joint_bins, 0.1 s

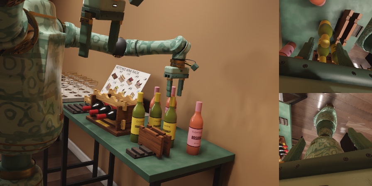R joints 138 71 -98 130 -94 127 -132, 277 -269 451, -9 12 -99, -48 -88 -7, 110. L joints 83 32 -70 65 117 -121 16, 589 264 251, -1 0 -100, -83 -56 1, 56. Torso joints 376. Base. Camera 319 -959 495, 9 98 -20, 99 -8 9

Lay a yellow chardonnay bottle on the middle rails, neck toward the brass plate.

128 128 128 128 128 128 128 255 123 127 129 126 121 134 123 129 128 128 128 128
